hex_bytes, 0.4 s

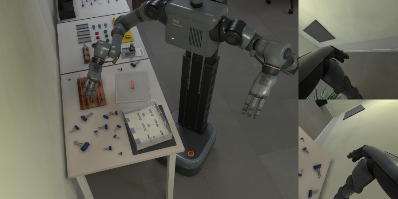R -336 1085 1061, -46 86 -21, 7 -20 -98, 96, tips 17 -13 122, 29 106 123, 6 107 125, -18 107 121. L 386 881 769, 0 100 0, 53 0 85, 96, tips 17 13 122, 29 -106 123, 6 -107 125, -18 -107 121. Base. Camera 1383, -2 74 67, 100 3 0

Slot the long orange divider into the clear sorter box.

8885D6861A99BDCB86000800800800800800800800800800800800800800800800800800800000800800800800800800800800800800800800800800800
